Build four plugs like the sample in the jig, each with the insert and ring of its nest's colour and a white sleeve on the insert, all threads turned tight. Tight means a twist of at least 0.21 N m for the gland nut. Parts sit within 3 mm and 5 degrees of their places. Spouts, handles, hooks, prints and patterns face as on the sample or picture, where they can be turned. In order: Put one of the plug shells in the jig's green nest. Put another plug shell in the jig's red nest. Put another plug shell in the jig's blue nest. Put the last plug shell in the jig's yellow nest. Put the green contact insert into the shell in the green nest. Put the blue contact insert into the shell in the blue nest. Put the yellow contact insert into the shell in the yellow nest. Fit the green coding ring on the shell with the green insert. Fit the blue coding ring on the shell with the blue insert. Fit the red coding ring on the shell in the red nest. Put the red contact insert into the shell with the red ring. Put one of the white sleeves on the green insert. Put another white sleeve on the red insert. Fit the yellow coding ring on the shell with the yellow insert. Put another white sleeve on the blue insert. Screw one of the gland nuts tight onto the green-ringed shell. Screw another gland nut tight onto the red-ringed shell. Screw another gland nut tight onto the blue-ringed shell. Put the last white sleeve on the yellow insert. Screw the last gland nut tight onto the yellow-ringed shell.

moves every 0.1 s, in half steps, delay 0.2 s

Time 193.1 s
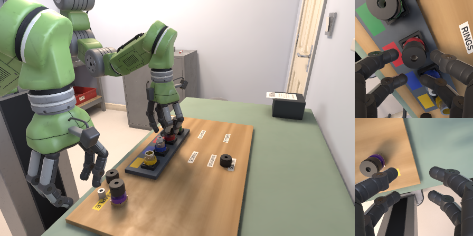C524 R454568329500600500444500417040t518472647i518528647m482528647r482472646e390525368 L489576399500600500572500431040t518528646i518472646m482481645r482519644e434533449

L515498501500390500500
L516498504501388498500
L514500507501388498500r500501500e509486499
L514498509500388500500e508488501
L512498513500388500500
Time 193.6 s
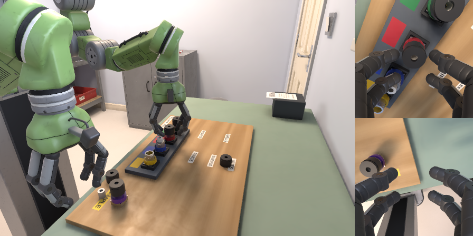C524 R454568329500600500444500417040t518472647i518528647m482528647r482472646e390525368 L494576398500600500596500527037t518527647i518473647m482474647r482526646e436527448

L510496514500386500500
L504486518500388500500
L502474518498388499500e499488508
L498476518500388500500e497502508
L496484518500388500500e495506507
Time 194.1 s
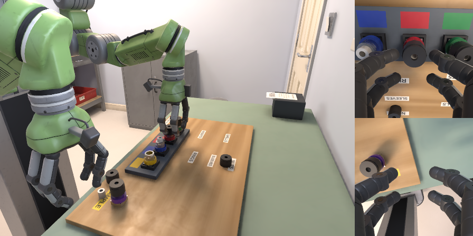C524 R454568329500600500444500417040t518472647i518528647m482528647r482472646e390524368 L497575401500600500525500597037t518527647i518473647m482474647r482526646e437522449

L491492518500388500500e493504508
L490502516502392501500e493510508
L490516511500412500500e493514506
L491530507500440500500e492516505
L494522504500468500500e497508503
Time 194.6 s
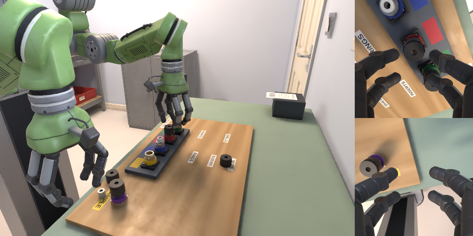C524 R454568329500600500444500417040t518472647i518528647m482528647r482472646e391525368 L496571405500600500430500572038t518527647i518473647m482474647r482526646e435523451

L497508503e500502500
Le500500500
hold
Lt500497500i500503500m500503500r500498500
Lt500491500i500509500m500509500r500492500
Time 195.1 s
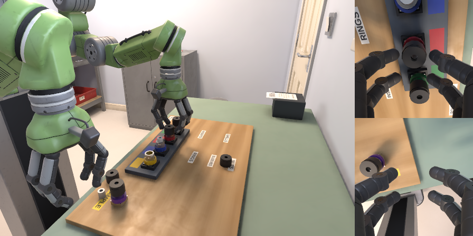C524 R454568329500600500444500417040t518472647i518528647m482528647r482472646e391525368 L494576406500600500413500549038t518527647i518473647m482474647r482526646e434525452

Lt500488500i500512500m500512500r500488500
Lt500488500i500512500m500511500r500488500
Lt500495498i500508497m500506498r500495498
Lt500485493i500523489m500517491r500484492
L500502500500504500500t500476487i500536480m500527483r500474484
L503500499500524500500t500473486i500538479m500526483r500474484
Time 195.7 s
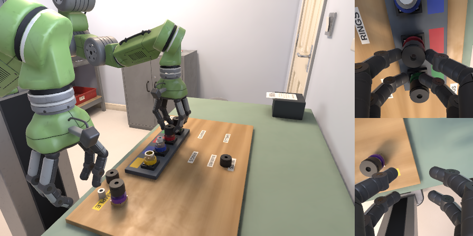C524 R454568329500600500444500417040t518472647i518528647m482528647r482472646e391525368 L494575406500600500413500549026t518520648i518478648m482486647r482515646e434525452

L506500496500550500500t500470485i500540478m500522487r500478487
L507500492500580500500t500471486i500540479r500478488
L507500488498602499500
L506500485498610499500
Re501498498 L504500484500610500500e512522485
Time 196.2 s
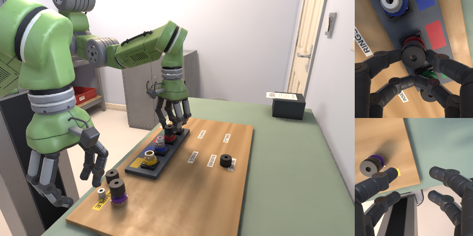C524 R454568329500600500444500417040t518472647i518528647m482528647r482472646e391525368 L496576405499600500435499576024t518519646i518479646m482496640r482506641e435526451

Re500496500 L499500485500612500500e512524485
L495500483500612500500
L491498484498610499500
L488498487498612499500
L486500491500612500500
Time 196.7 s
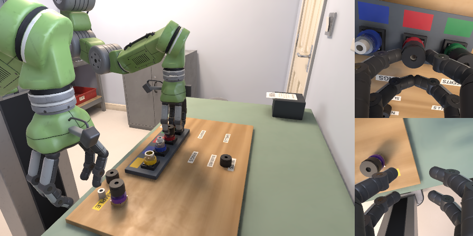C524 R454568329500600500444500417040t518472647i518528647m482528647r482472646e390525368 L497576401499600500532500595024t518519646i518479646m482496641r482506641e438531447

L484500492500608500500
L485498494500598500500
L485498499500584500500e494504500
L489498500498564499500e493500502
L491500501498546499500e495500502
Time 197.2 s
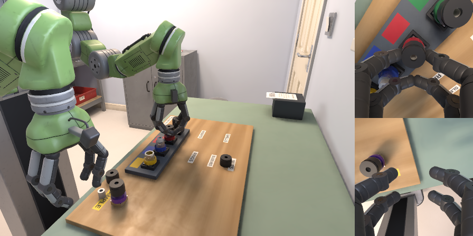C524 R454568329500600500444500417040t518472647i518528647m482528647r482472646e390525368 L494576398500600501597500525024t519519646i518479647m482496641r482506641e438535446

L493500502500524500500
hold
hold
hold
L494498504500524500500
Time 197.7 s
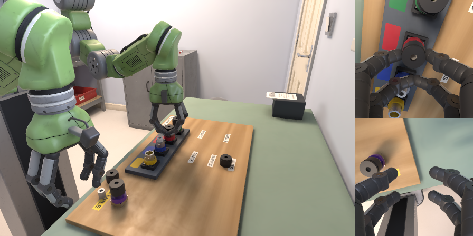C524 R454568329500600500444500417040t518472647i518528647m482528647r482472646e390524368 L492576398500600500600500490024t520519646i518479647m482496641r482506641e436535447

Re503502499 L492498504500544500500e497498503
L492500504500546500500
L492498504500538500500
L494498504500522500500
Li501540478
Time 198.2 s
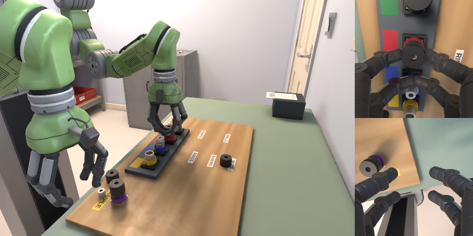C524 R454568329500600500444500417040t518472647i518528647m482528647r482472646e390525368 L491576398500600500594500465024t520519646i518479647m482496641r482506641e436535447

Li501540478
Li502540478
R499498504t500501500i500499500m500499500 Lt499478491i501532486m500517491r500483491
R505498508500496500500r500501500 L499500502500500500500t499492498i501512497m500506498r500494498
R513500516500492500500e511508498 Lt500501500i500499500m500499500r500501500
R521502529500490500500e515514501 L499500502500500500500t500501500i500499500
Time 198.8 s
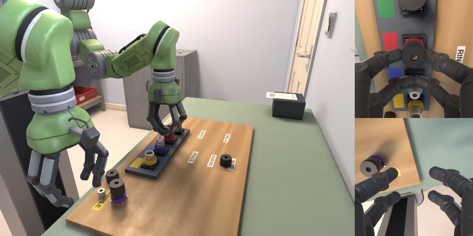C524 R454568329500600500444500417039t518473647i518528647m482527647r482472646e390525368 L490576398500600500592500460024t520519646i518479647m482496641r482506641e435536447

R526504544500486500500i500499500e513520505 L499500502t500501499i500498499m500499499r500501499e500492500
R523508564500482500500e506520513 Lt500502500i500498500m500498500r500502500e499490502
R515514582500482500500e492520521 Lt499505499i500495499m500492501r500508501e500494500
R497518590500482500500e478520526 Lt499508500i500493500m500484504r500515504e500496500
R483520587500482500500 L497494503t499505500i500496500m500483504r500515504
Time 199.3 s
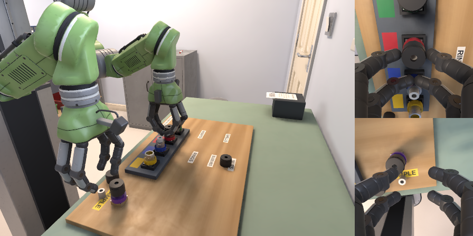C524 R460570340500600500455500411038t518473647i518527647m482527647r482473646e393528370 L491576398500600501592500461031t520523647i518476647m482493642r482509642e435535447

R472522575501484498500 L497486503t499502500i500499500m500486503r500512503
R472522560503486499500 L500478504m500492502r500507501
R476520542502488501500 L505468515r500504501
R483514528502492501500 L510460529m500498501e502470511
R493508514 L519456554
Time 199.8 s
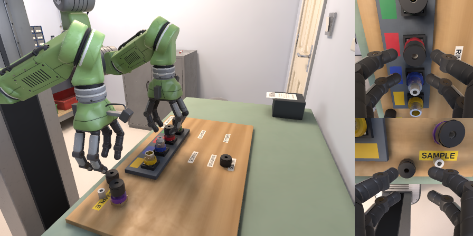C524 R455576360500600500469500405037t518473647i518526647m482527647r482473646e383533376 L491573399500600500592500461041t519528646i518471647m482474646r482526646e435533448

R496502505 L524456573m500499500r500501500
L528464585500502500500
L531470588
L530478588
L530482586
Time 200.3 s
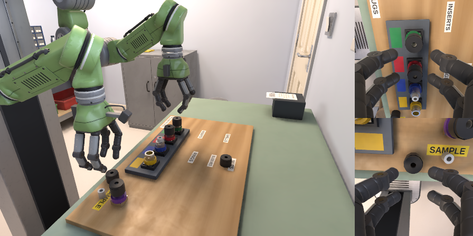C524 R454577362500600500472500404037t518473647i518526647m482527647r482473646e381534377 L497562416500600500592499460041t519528646i518471647m482473647r482528647e435526454

L527488578
L523494566502502501500
L516498550
L511500534
L505500517
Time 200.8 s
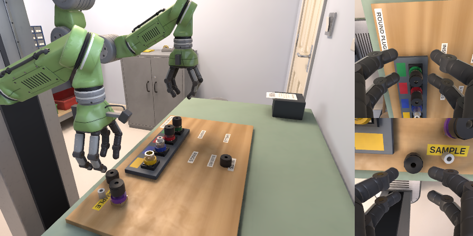C524 R454577362500600500472500404037t518473647i518526647m482527647r482473646e381534377 L505559436500600500591500459041t519528646i518471647m482472647r482528647e437524460

hold
L497498501
hold
R499502502
R499514502
R500526500
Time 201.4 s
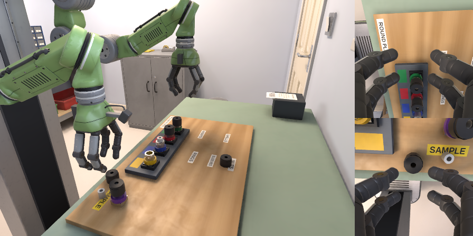C524 R454577362500600500472500404037t518473647i518526647m482527647r482473646e381534377 L506559440500600500591500459041t519528646i518471647m482472647r482528647e437524462

R500534500
R498534499
R497528501
R498518499
hold
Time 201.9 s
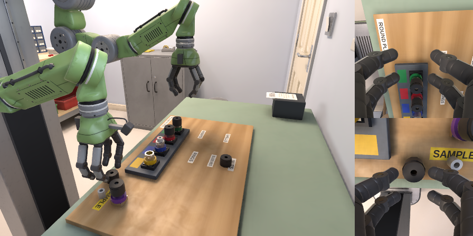C524 R454585363500600500471500404037t518473647i518526647m482527647r482473646e380538377 L506559440500600500591500459041t519528646i518471647m482472647r482528647e437524462

R497502501
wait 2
Rt500503500i500497500m500497500r500502500
Rt500509500i500491500m500491500r500508500
Rt500512500i500487500m500488500r500512500
Rt500512500i500488500m500488500r500512500
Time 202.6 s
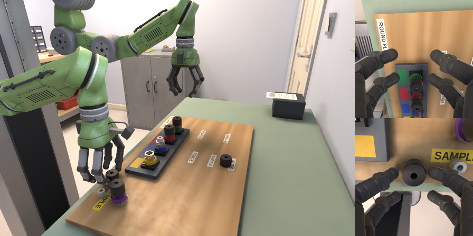C524 R454587363500600500472500404036t518474647i518526647m482526647r482473646e380539377 L506559440500600500591500459041t519528646i518471647m482472647r482528647e437524462

Rt500503499i500494498m500497499r500502499
Rt500509495i500484493m500491495r500507496
Rt500515492i500475488m500485491r500514492
Rt500517492i500475488m500484491r500516492
R500496500t500519493i500474490m500488495r500513495
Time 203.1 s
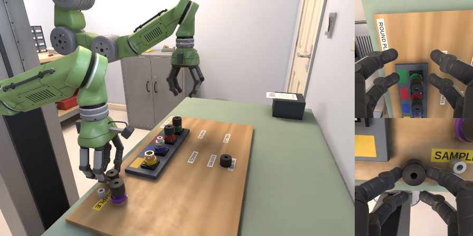C524 R454587363500600500472500404027t518479648i518521648m482514646r482485645e380539377 L506559440500600500591500459041t519528646i518471647m482472647r482528647e437524462

R501488503i500475490
R505478508500498500500r500508497
R517468517498492499500i500474489
R532458529500486500500
R547450541500478500500
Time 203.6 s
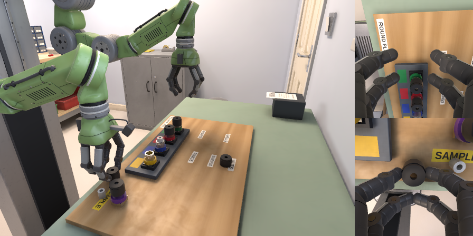C524 R455585363500600500472500404025t518480647i518521647m482505641r482493642e381538377 L506559440500600500591500459041t519528646i518471647m482472647r482528647e437524462

R560442550500470500500
R567440556500464500500
R567446556500460500500
R560460552501464498500
R552474545503468499500
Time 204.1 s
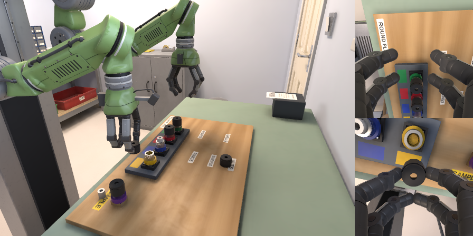C524 R468571375499600500495500400025t518480647i518521647m482505641r482493642e395529377 L506559440500600500591500459041t519528646i518471647m482472647r482528647e437524462

R539490533503476499500
R527500525501484498500
R513504511501492498500
hold
R498500499501500498500
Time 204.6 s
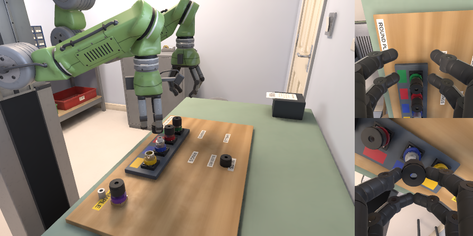C524 R482566385499600500521500402025t518480647i518521647m482505641r482493642e408523380 L506560440500600500591500459041t519528646i518471647m482472647r482528647e437524462

hold
R497502501
R497516501
R498530499
R496530499e494510500 Le503502499
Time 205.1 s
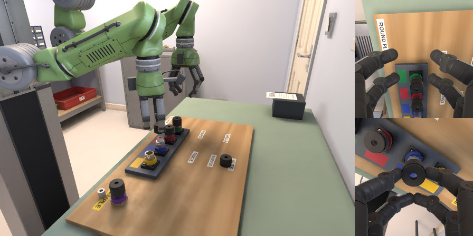C524 R482566386500600500522500402025t518480647i518521647m482505641r482493642e408524380 L506559440500600500591500459041t519528646i518471647m482472647r482528647e437524462

R498522499e494504500
R498516499e498504499
R496512499e500506500
R496508500e500506500
R497508501500504500500e500506500
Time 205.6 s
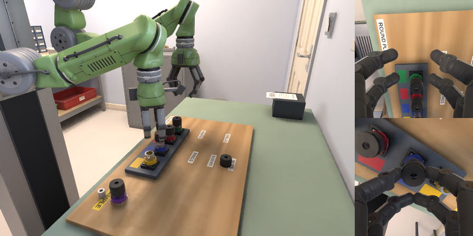C524 R482573386500600500522500402025t518480647i518521647m482505641r482493642e407527380 L506559440500600500591500459041t519528646i518471647m482472647r482528647e437524462

R499504504500524500500e502506501
R497500508500550500500 Le497494501
R498500512500580500500
R501500515500602500500
R505500517500610500500
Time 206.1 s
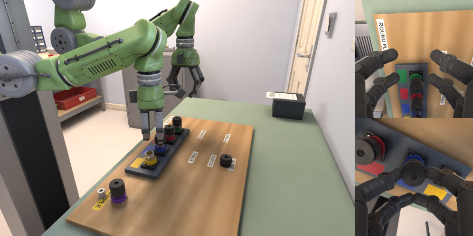C524 R482575387500600500504500400025t518480647i518521647m482505641r482493642e407528380 L506559440500600500591500459041t519528646i518471647m482472647r482528647e437524462

R507500515500612500500
R510500512500612500500
R513500511500610500500
R514500507500612500500
R514500503500612500500e522508504
